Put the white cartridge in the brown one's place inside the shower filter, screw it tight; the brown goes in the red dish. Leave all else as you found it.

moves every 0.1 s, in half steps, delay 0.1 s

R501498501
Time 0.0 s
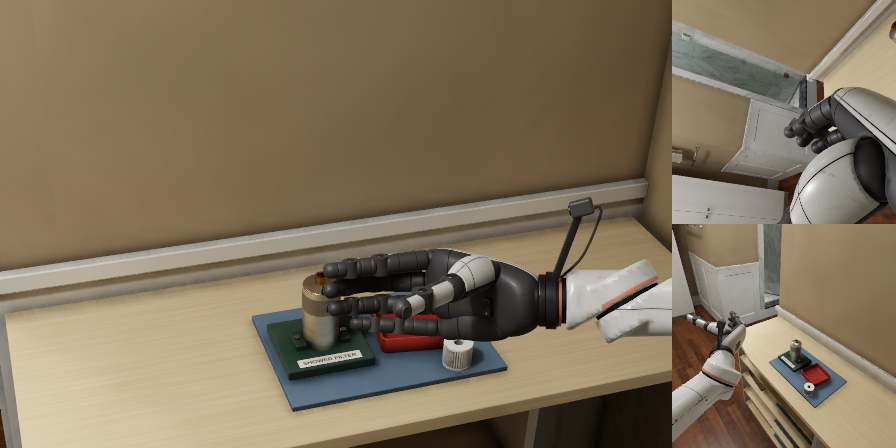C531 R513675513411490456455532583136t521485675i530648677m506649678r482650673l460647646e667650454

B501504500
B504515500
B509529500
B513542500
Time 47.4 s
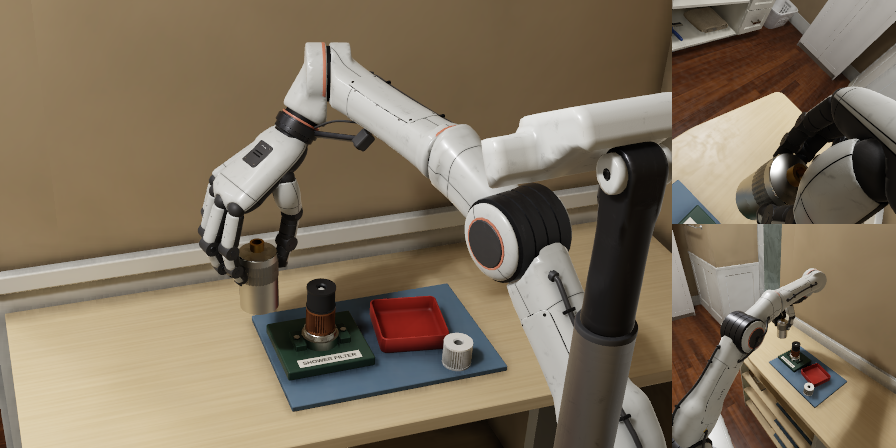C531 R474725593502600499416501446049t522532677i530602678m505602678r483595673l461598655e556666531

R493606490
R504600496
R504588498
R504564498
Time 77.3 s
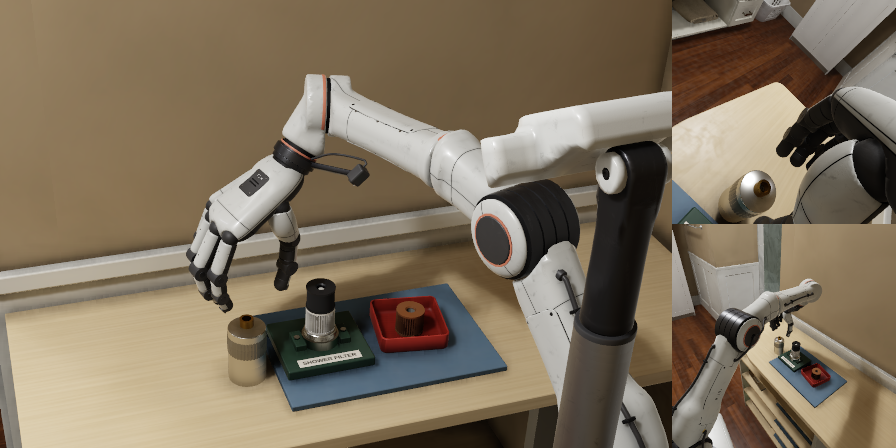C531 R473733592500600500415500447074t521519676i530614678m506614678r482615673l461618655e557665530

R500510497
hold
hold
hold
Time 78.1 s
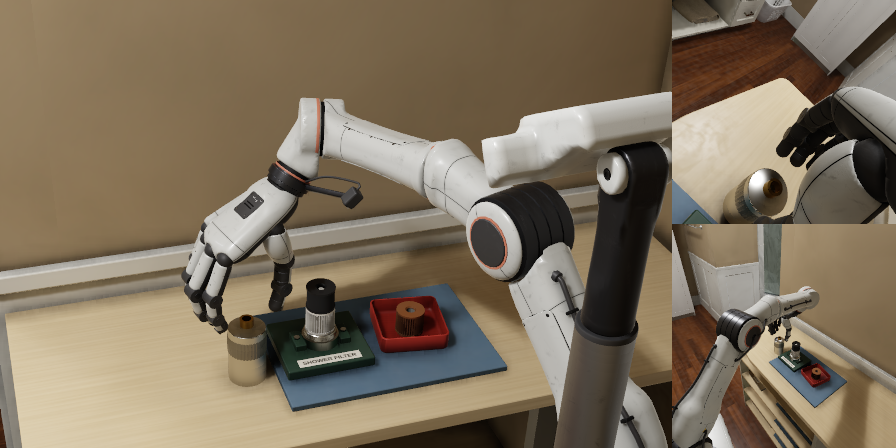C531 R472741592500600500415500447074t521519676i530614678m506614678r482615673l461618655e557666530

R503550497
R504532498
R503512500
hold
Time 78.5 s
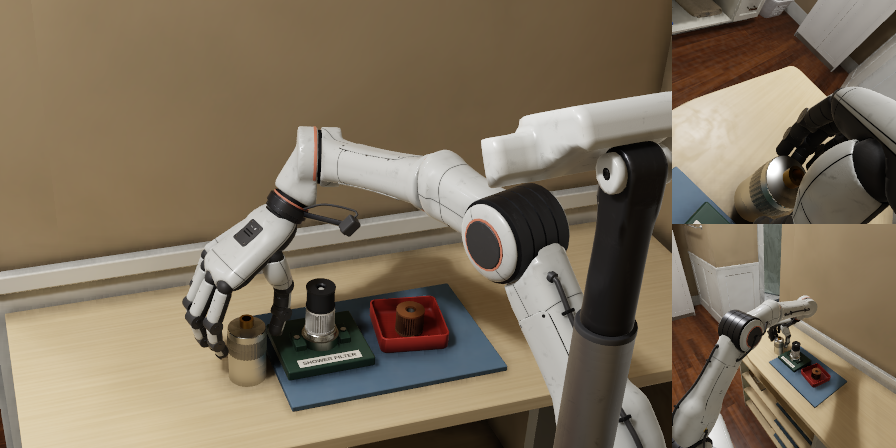C531 R472751592501600500415500447074t521519676i530614678m506614678r482615673l461618655e556667531

hold
hold
Rt500507500i500495500m500494499r500494500l500495500
Rt500512500i500489500m500488499r500489500l500490500
Rt500512500i500488500m500488500r500488500l500489500
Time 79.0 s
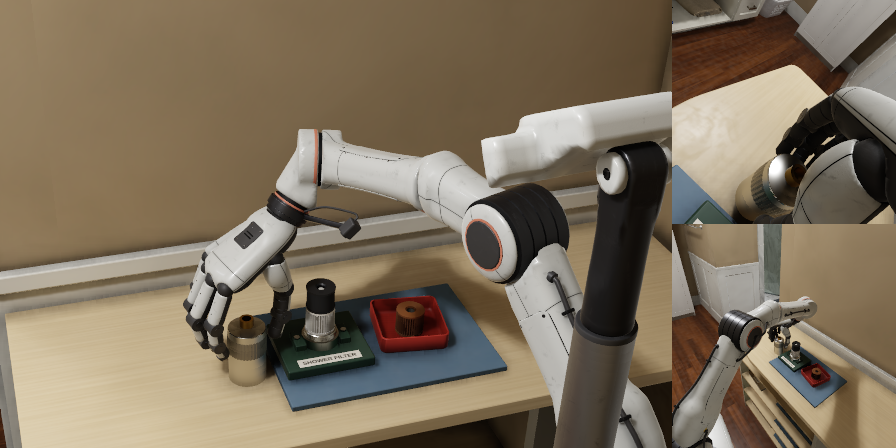C531 R472751592500600500415500447062t521525676i530608678m506608677r482609673l461612655e556667531

Rt500510500i500489500m500489500r500488500l500489500
Rt500503500i500499500m500501500r500496500l500495500
Rt501516496i499493498m500499498
Rt502530492i499487497m500495498
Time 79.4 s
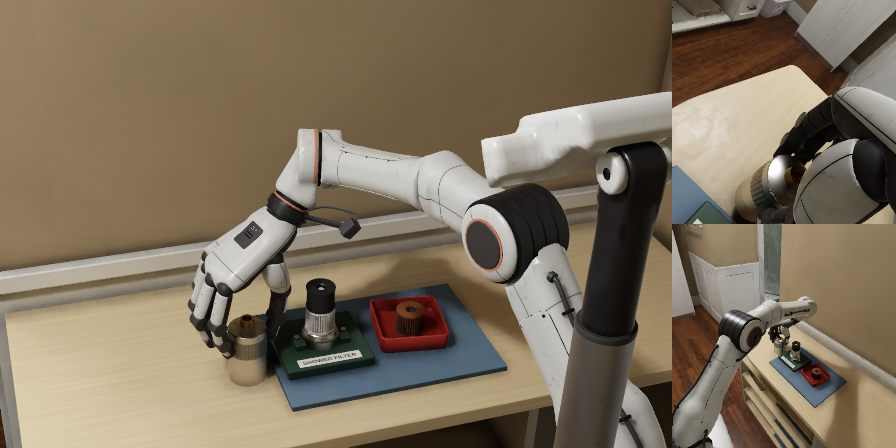C531 R472751592500600500415500447051t521531676i530604678m506603677r482600673l461603655e556667531

Rt503532491i499483496m500492498
R503492497t503532491i499479495m500488497r500499500l500499500
R503478497i499478495m500487497r500497500l500497500
R501454499
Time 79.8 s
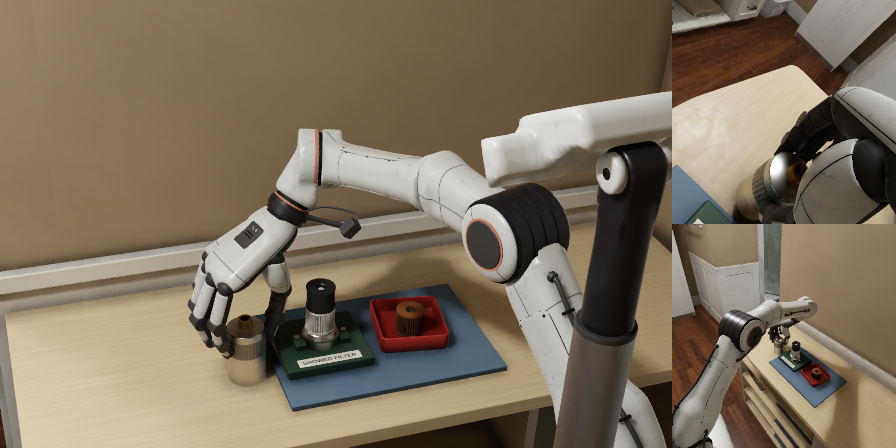C531 R472749592500600500415500447049t522533676i529604678m505603678r482598673l461601655e556666531

R501426499
R503404500
R506396500
R516398507500498500500
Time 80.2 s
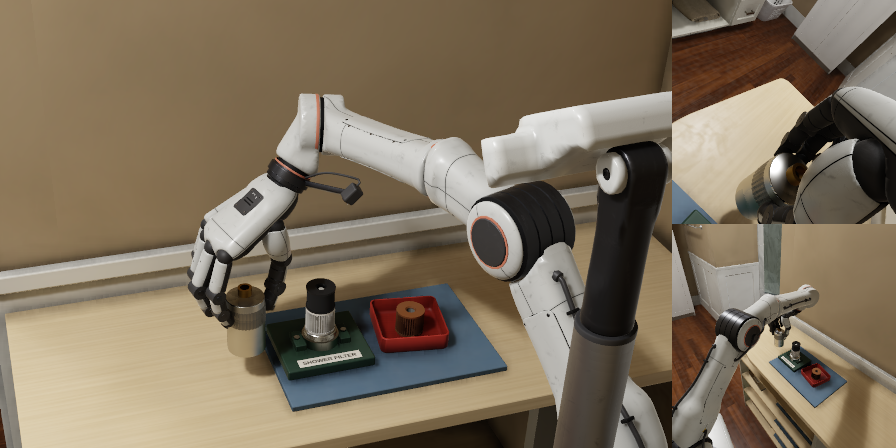C531 R473731592500600500415500447049t522533676i529604678m505602678r482597673l461600655e557664529

R533404514500494500500
R556420525499488501500
R576444535499480501500
R588466541499474499500
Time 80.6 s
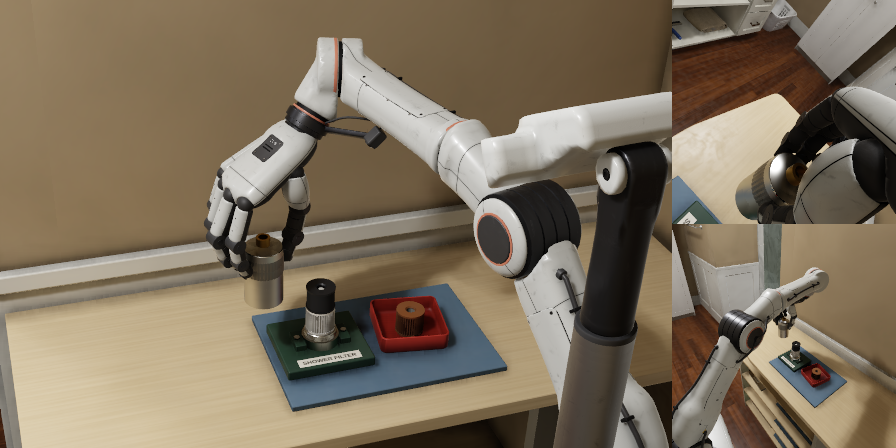C531 R483715597498600501420499440049t522533676i529604678m505602678r482597673l461600655e560666533

R592478545499472499500
R579496535497478497500
R555520523498488496500t501532491
R532528510
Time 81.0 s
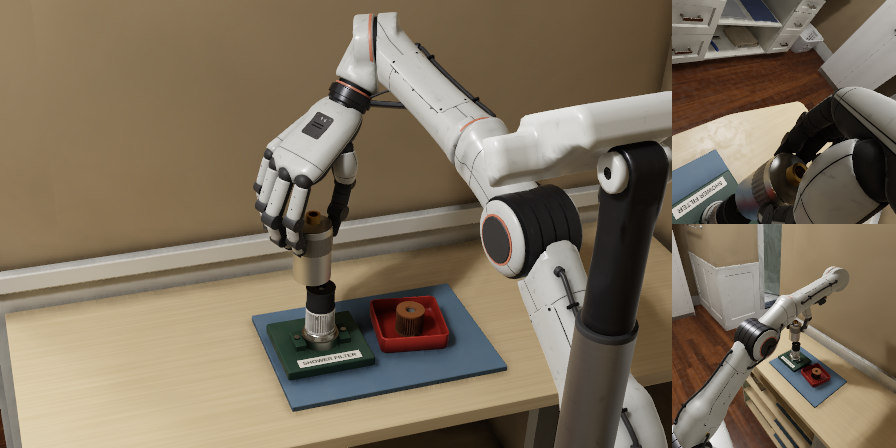C531 R499714605498600501430499428049t522533676i529604678m505602678r482597673l461600655e563672541

R514516502
hold
R503498497
hold
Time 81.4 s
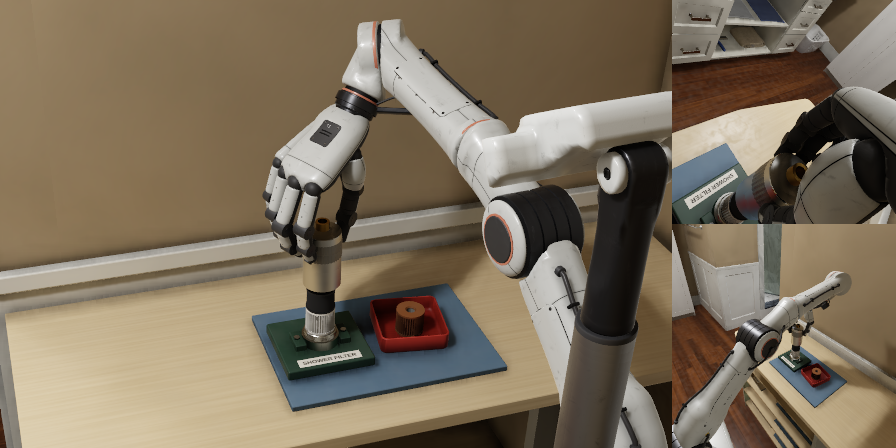C531 R500716605500600500431500428049t521533676i529604678m505602678r482597673l461600655e563672541

hold
R503506500
R503516500
R501520499500498500500
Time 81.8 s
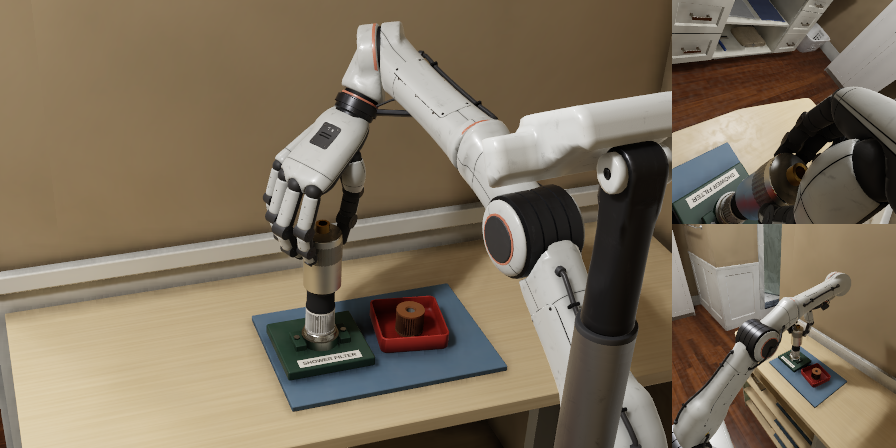C531 R500718605500600500431500428049t521533676i529604678m505602678r482597673l461600655e563672541

R503522497500496500500
R503538497500490500500
R504552498499482501500
R503558500500480500500
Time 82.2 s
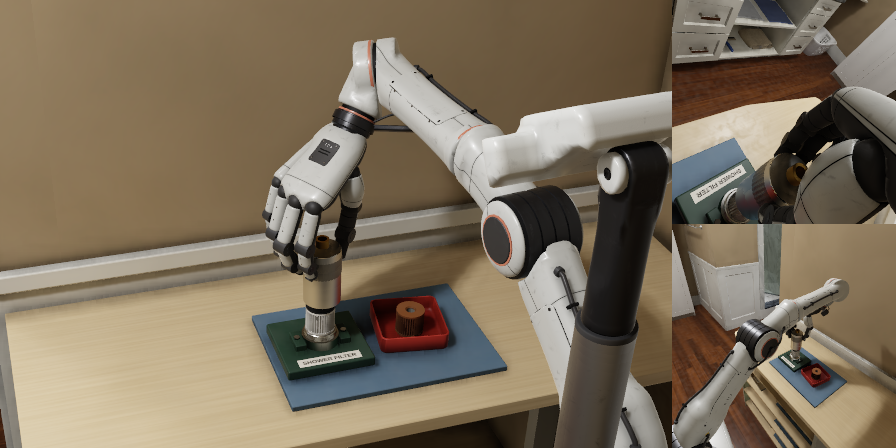C531 R500727605500600500437500423049t521533676i529604678m505602678r482597673l461600655e562673542

R501554499500482500500
R501540496500488500500
R503526497500494500500
R504516498
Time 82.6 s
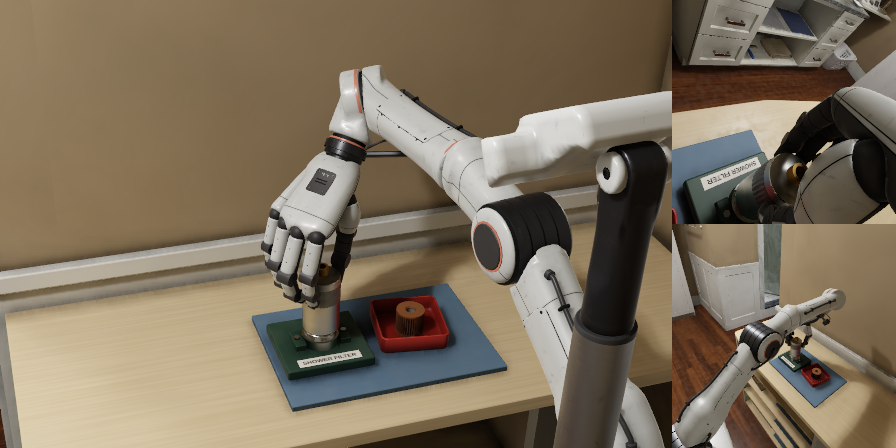C531 R500737605500600500444500417049t521533676i529604678m505602678r482597673l461600655e560676543

R503512500
hold
R503502497
hold
hold
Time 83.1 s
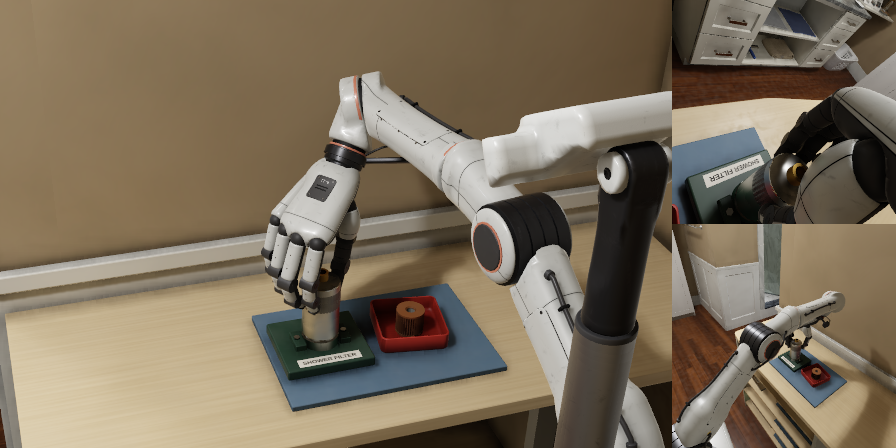C531 R500738605500600500444500417049t520533676i529603678m505602678r482597673l461600655e560676543

R503502497500516500500
R503500497500534500500
R501500496500548500500
R501500496500560500500
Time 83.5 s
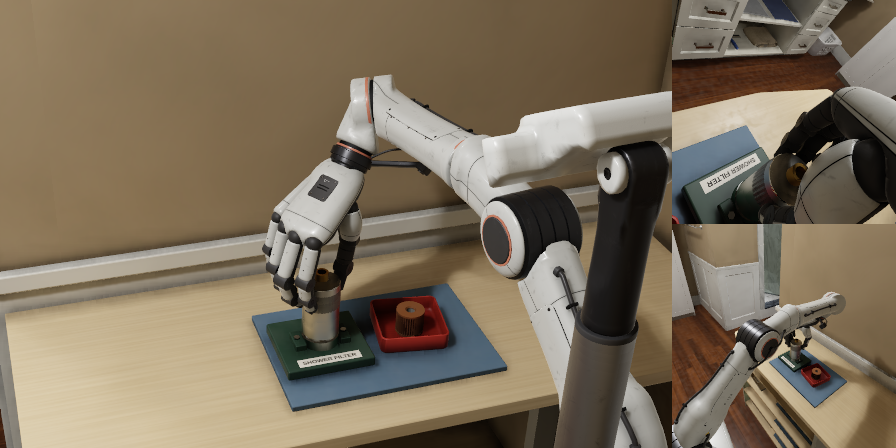C531 R500739605500600499428500431049t520533676i529603678m505602678r482597673l461600655e564669539

R501500496501572501500
R500500494501584501500
R500500494503586500500
R500500494503586500500
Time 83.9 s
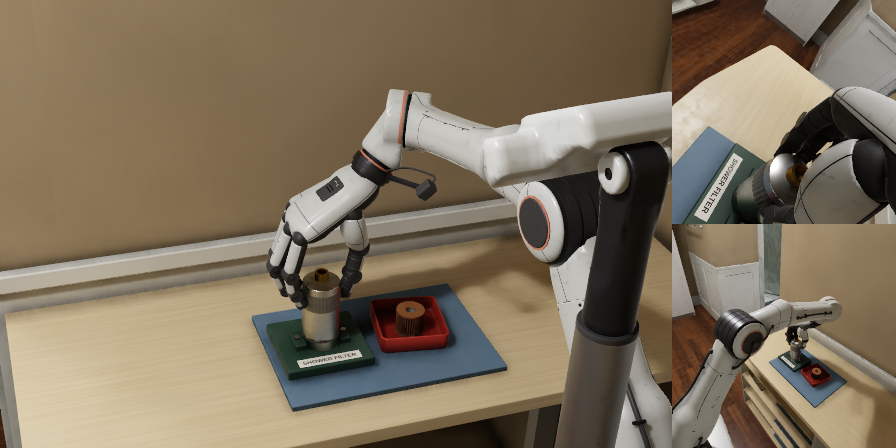C531 R500739605501600499402501482049t520533676i529603678m505602677r482597673l461600655e572655524

R498500496504582501500
R498500496504572501500
R498500496503562500500
R500502497503558500500
